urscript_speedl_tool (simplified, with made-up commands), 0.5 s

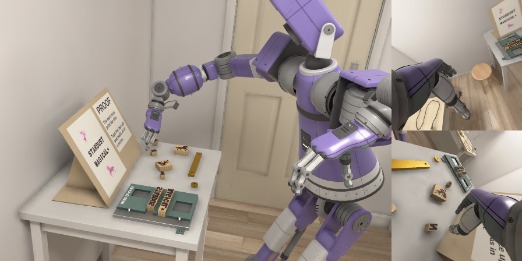R -138 681 1373, -31 95 -4, 10 0 -99, 20, tips 15 22 125, 15 72 125, 6 43 74, -10 40 66. L 282 384 658, 0 100 0, 99 0 15, 96, tips 15 12 123, 21 -106 124, 4 -106 125, -13 -107 122. Base. Camera 747, 3 40 91, 100 -8 0

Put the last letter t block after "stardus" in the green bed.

right: speedl(in_tool([0.057, -0.218, 0.000, 0.18, -0.10, 0.48]), a=5)
right: rq_move(202)
right: set_thumb([0.000, 0.000, 0.000])
right: set_index([0.000, 0.000, 0.000])
right: set_middle([0.000, 0.000, 0.000])
right: set_ring([0.000, 0.000, 0.000])
left: speedl(in_tool([0.000, 0.000, 0.000, 0.00, 0.00, 0.00]), a=5)
left: rq_move(0)
left: set_thumb([0.000, 0.000, 0.000])
left: set_index([0.000, 0.000, 0.000])
left: set_middle([0.000, 0.000, 0.000])
left: set_ring([0.000, 0.000, 0.000])
set_base([0.000, 0.000, 0.000])
